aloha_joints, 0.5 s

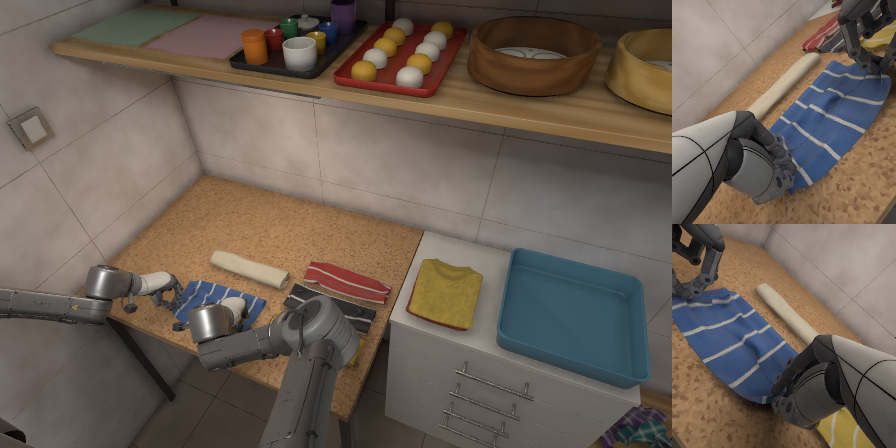R joints 80 3 -110 84 34 -60 111, 568 211 831, 0 1 -100, 96 28 1, 0, tips 18 44 133, 26 59 135, 6 58 134, -11 47 60. L joints 38 80 -83 104 18 -19 69, 564 431 829, 0 -1 -100, -96 28 0, 0, tips 18 -47 132, 25 -57 134, 7 -57 134, -11 -46 60. Torso joints 795. Base. Camera 142 -341 1806, 64 33 -69, 41 -91 -5
[0.658, 1.394, -1.443, 1.813, 0.318, -0.323, 1.211, 0.00, 0.018, -0.047, 0.132, 0.025, -0.057, 0.134, 0.007, -0.057, 0.134, -0.011, -0.046, 0.060, 1.402, 0.058, -1.923, 1.458, 0.591, -1.045, 1.934, 0.00, 0.018, 0.044, 0.133, 0.026, 0.059, 0.135, 0.006, 0.058, 0.134, -0.011, 0.047, 0.060, 0.795, 0.000, 0.000, 0.000]

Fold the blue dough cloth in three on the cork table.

[0.843, 1.392, -1.572, 1.831, 0.592, -0.425, 1.171, 0.00, 0.018, -0.056, 0.129, 0.023, -0.051, 0.132, 0.006, -0.051, 0.131, -0.011, -0.046, 0.061, 1.423, 0.068, -1.855, 1.425, 0.756, -1.058, 1.915, 0.00, 0.019, 0.057, 0.128, 0.024, 0.052, 0.132, 0.006, 0.052, 0.131, -0.011, 0.046, 0.061, 0.796, 0.000, 0.000, 0.000]
